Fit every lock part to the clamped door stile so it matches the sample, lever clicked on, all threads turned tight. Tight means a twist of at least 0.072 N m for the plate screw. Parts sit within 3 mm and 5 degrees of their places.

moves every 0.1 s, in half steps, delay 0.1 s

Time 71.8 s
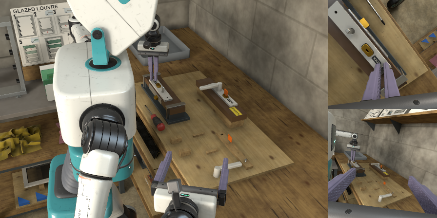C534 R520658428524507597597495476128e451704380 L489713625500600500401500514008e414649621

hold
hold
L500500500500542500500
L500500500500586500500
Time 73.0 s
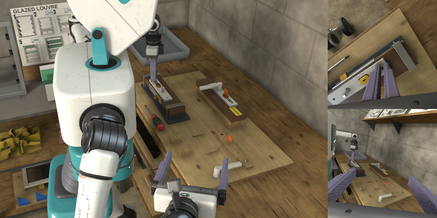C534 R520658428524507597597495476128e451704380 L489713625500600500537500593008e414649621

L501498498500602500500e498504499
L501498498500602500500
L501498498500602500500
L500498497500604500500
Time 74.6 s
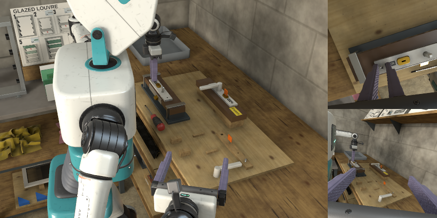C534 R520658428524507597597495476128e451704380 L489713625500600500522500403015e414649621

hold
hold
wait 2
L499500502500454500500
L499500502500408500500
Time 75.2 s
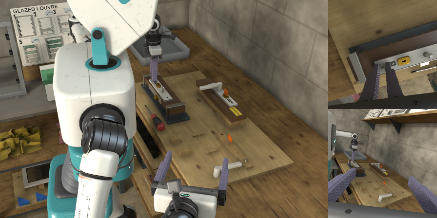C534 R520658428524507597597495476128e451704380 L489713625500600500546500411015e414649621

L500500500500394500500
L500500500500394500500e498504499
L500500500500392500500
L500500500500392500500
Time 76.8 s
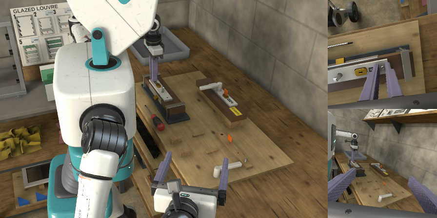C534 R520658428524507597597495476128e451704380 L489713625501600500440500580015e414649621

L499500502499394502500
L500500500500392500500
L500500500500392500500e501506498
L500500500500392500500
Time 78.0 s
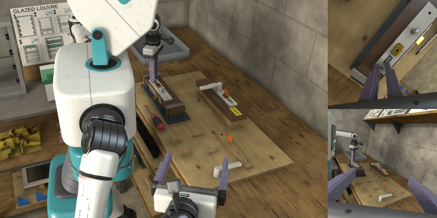C534 R520658428524507597597495476128e451704380 L489713625500600500472500404015e414649621

L500500500500496500500
L500500500500500500485
hold
hold
hold
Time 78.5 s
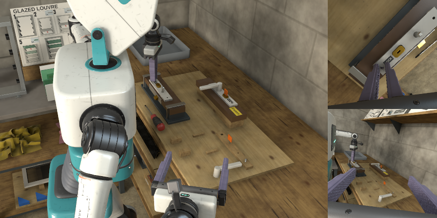C534 R520658428524507597597495476128e451704380 L489713625500600500474500403015e413649621

hold
hold
L500500497500508500500
L500500497500546500500
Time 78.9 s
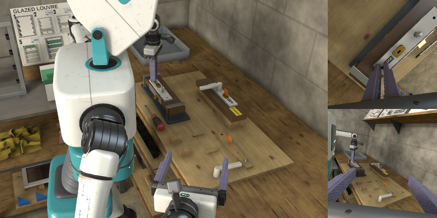C534 R520658428524507597597495476128e451704380 L489713625500600500473500404007e413649621

L500500497500588500500
L500500497500606500500e501506498
L500500497499608502500
L500500497499608502500
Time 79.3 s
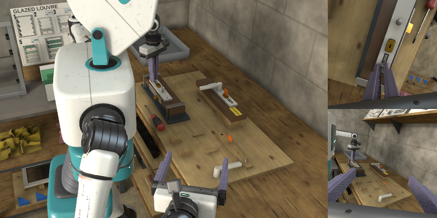C534 R520658428524507597597495476128e451704380 L489713625500600500415500448007e414649621

L500500497500608500500
L500500497500610500500
L500500497500610500500e503502500
L500500497499608502500
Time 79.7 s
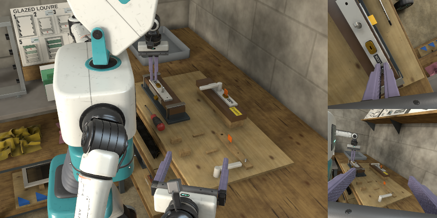C534 R520658428524507597597495476128e451704380 L489713625500600500402500517007e413649621

L500500497499608502500
L500500497500610500500
L500500497500610500500e498502499
L500500497500608500500
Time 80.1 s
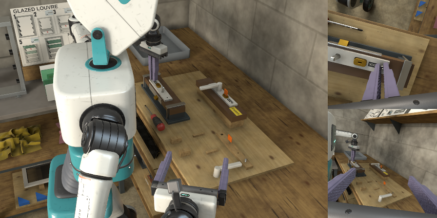C534 R520658428524507597597495476128e451704380 L489713625500600500446500584007e414649621

L500500497500608500500
L500500497500610500500e503502500
L500500497502610501500
L500500497502608501500
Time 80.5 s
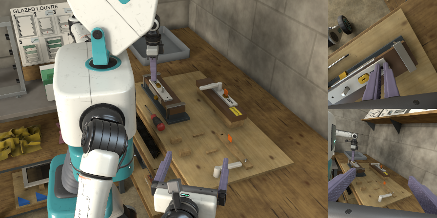C534 R520658428524507597597495476128e451704380 L489713625500600500536499593007e414649621

L500500497499608502500
L500500497499610502500e503502500
L500500497500610500500
L500500497500608500500
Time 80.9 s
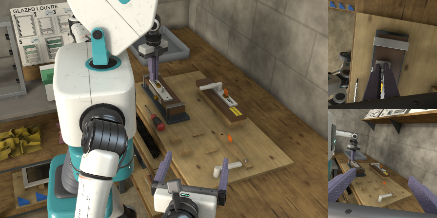C534 R520658428524507597597495476128e451704380 L489713625500600501589500546007e414649621

L500500497500608500500
L500500497499610502500e498506499
L500500497499610502500
L500500497499608502500
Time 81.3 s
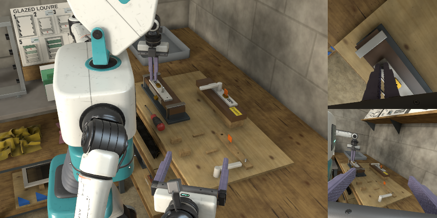C534 R520658428524507597597495476128e451704380 L489713625500600501594500466007e414649621

L500500497500608500500
L500500497500608500500
L501500498499602502510e500502500
L501498498499562502508
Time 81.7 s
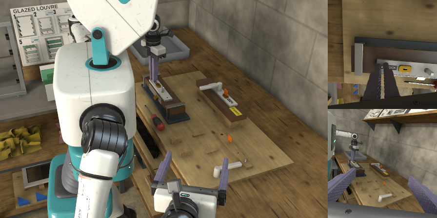C534 R520658428524507597597495476128e451704380 L489713625500600501539501408007e414649621

L501498498500522500500
L500498497498504499500
hold
hold
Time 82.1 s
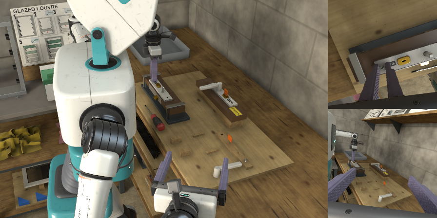C534 R520658428524507597597495476128e451704380 L489713625500600500522500402015e413649621

hold
hold
L502500501500454500500
L502500501500408500500
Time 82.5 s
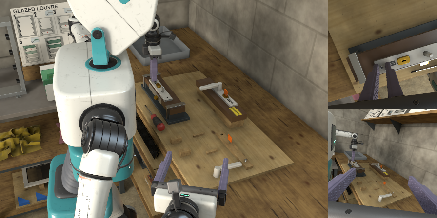C534 R520658428524507597597495476128e451704380 L489713625500600500536500407015e414649621

L500500500500394500500e503502500
L498502499500392500500
L499500502500392500500
L500500500500392500500
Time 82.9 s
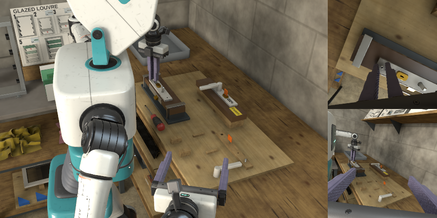C534 R520658428524507597597495476128e451704380 L489713625500600500596500473015e413648621

L500500500500392500500e503504500
L500500500500394500500
L500500500500394500500
L500500500500392500500
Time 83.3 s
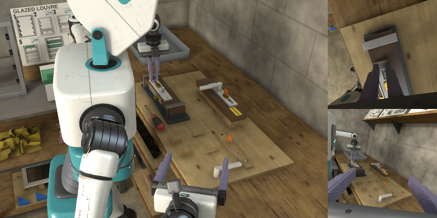C534 R520658428524507597597495476128e451704380 L489713625500600500585500552015e414649621

L500500500500392500500e498504499
L500500500498392499500
L500500500498392499500
L500500500499392502500
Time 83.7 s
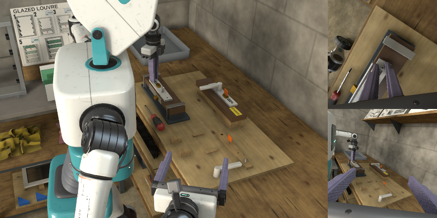C534 R520658428524507597597495476128e451704380 L489713625500600500519500598015e413649621

L500500500500392500500e503502500
L500502500500394500500
L500500500500394500500
L500500500500392500500
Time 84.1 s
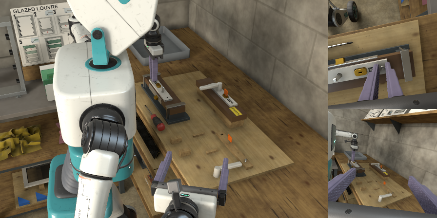C534 R520658428524507597597495476128e451704380 L489713625500600500441500580015e414649621

L500500500500392500500e501508498
L500500500498392499500
L500500500498392499500
L498500499500392500500
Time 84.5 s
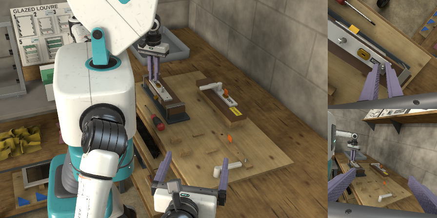C534 R520658428524507597597495476128e451704380 L489713625500600500402500520015e414649621

L501500498500392500500
L500500500500394500500
L500500500500394500500e498506499
L500500500500392500500
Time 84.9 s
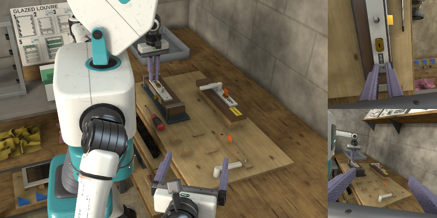C534 R520658428524507597597495476128e451704380 L489713625500600500419500442015e414649621

L500500500500392500500
L500500500500400500500
L500500500500438500500
hold
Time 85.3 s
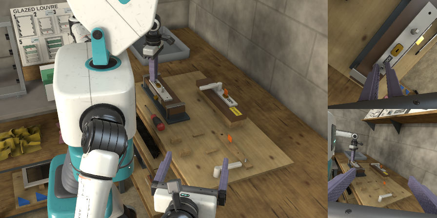C534 R520658428524507597597495476128e451704380 L489713625499600500474500403015e414649622

hold
L500500500500500500485
hold
hold
hold
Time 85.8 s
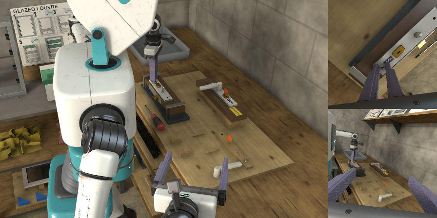C534 R520658428524507597597495476128e451704380 L489713625500600500475500403008e414649622

hold
hold
L498500499500508500500
L498500499500546500500
L498500499500586500500e497508498
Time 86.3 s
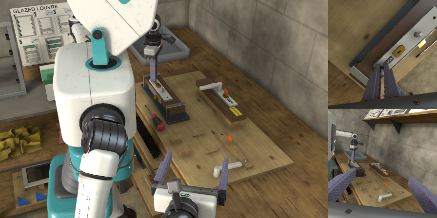C534 R520658428524507597597495476128e451704380 L489713625500600500460500408008e414648621

L500500497500604500500
L500500497500608500500
L498500499499608502500
L498500499499608502500
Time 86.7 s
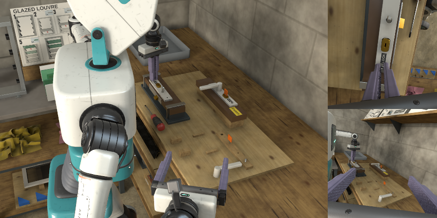C534 R520658428524507597597495476128e451704380 L489713625500600501410501456008e414649621

L498500499500608500500e501504498
L501500498500608500500
L501500498499608502500
L500500500499608502500
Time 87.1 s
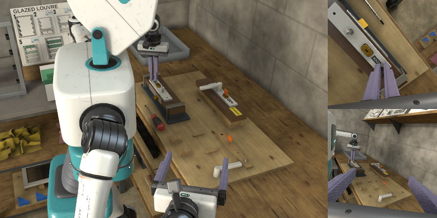C534 R520658428524507597597495476128e451704380 L489713625500600500407500537008e414649621

L500500500500606500500
L501500498500606500500e498506499
L501500498500608500500
L501500498500608500500
